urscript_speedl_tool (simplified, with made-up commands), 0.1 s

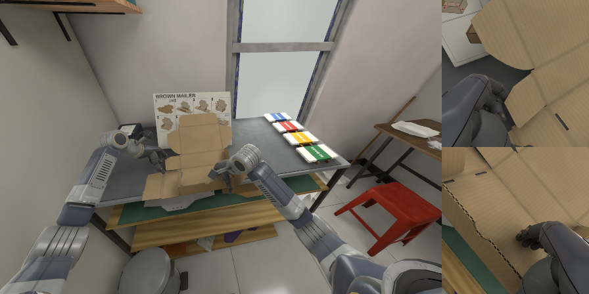R 7 507 404, 0 100 -4, -50 4 86, 96, tips 16 -9 123, 21 106 124, 4 104 126, -12 107 122, -28 103 103. L -253 485 478, 45 87 -18, 0 -20 -98, 42, tips 15 -7 125, 15 -86 126, 6 -44 74, -10 -40 66, -21 -39 60. Base. Camera 1353, 0 62 79, 100 0 0

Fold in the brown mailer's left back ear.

right: speedl(in_tool([0.000, 0.000, 0.000, 0.00, 0.00, 0.00]), a=5)
right: rq_move(1)
right: set_thumb([0.000, 0.000, 0.000])
right: set_index([0.000, 0.000, 0.000])
right: set_middle([0.001, 0.012, -0.005])
right: set_ring([0.000, 0.000, 0.000])
right: set_little([0.000, 0.000, 0.000])
left: speedl(in_tool([0.130, 0.096, -0.031, 0.00, 0.00, 0.00]), a=5)
left: rq_move(143)
left: set_thumb([0.000, 0.000, 0.000])
left: set_index([0.000, 0.000, 0.000])
left: set_middle([0.000, 0.000, 0.000])
left: set_ring([0.000, 0.000, 0.000])
left: set_little([0.000, 0.000, 0.000])
set_base([0.000, 0.000, 0.00])
